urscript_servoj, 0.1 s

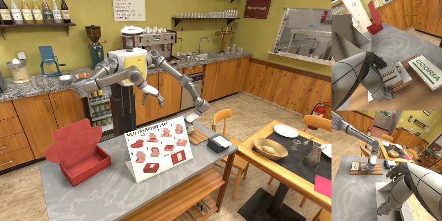R joints 56 70 -35 116 95 -73 14, 601 -241 1162, -16 9 -98, 70 71 -5, 95, tips 10 -4 134, 25 106 136, 7 109 135, -11 109 131. L joints 59 26 -54 59 100 -79 -64, 661 86 851, -20 4 -98, 18 98 0, 68, tips 12 -8 134, 25 -92 136, 6 -92 135, -11 -93 132. Torso joints 796. Base. Camera 1423 -982 1723, -60 64 -49, 72 70 3
servoj([0.9705, 1.2188, -0.6063, 2.0257, 1.6555, -1.2710, 0.2486]) # right
rq_move(22) # right
set_thumb([0.010, -0.004, 0.134]) # right
set_index([0.025, 0.106, 0.136]) # right
set_middle([0.007, 0.109, 0.135]) # right
set_ring([-0.011, 0.109, 0.131]) # right
servoj([1.0333, 0.4526, -0.9512, 1.0239, 1.7512, -1.3736, -1.1179]) # left
rq_move(89) # left
set_thumb([0.012, -0.008, 0.134]) # left
set_index([0.025, -0.092, 0.136]) # left
set_middle([0.006, -0.092, 0.135]) # left
set_ring([-0.011, -0.093, 0.132]) # left
set_torso([0.796])
set_base([0.000, 0.000, 0.0000])

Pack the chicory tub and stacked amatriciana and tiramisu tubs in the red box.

servoj([0.9682, 1.2182, -0.6083, 2.0321, 1.6487, -1.2675, 0.2586]) # right
rq_move(51) # right
set_thumb([0.010, 0.000, 0.134]) # right
set_index([0.025, 0.099, 0.136]) # right
set_middle([0.007, 0.102, 0.135]) # right
set_ring([-0.011, 0.103, 0.131]) # right
servoj([1.0501, 0.5217, -0.9327, 1.1562, 1.7712, -1.3965, -1.0173]) # left
rq_move(126) # left
set_thumb([0.012, -0.026, 0.132]) # left
set_index([0.025, -0.082, 0.135]) # left
set_middle([0.006, -0.086, 0.134]) # left
set_ring([-0.011, -0.091, 0.131]) # left
set_torso([0.797])
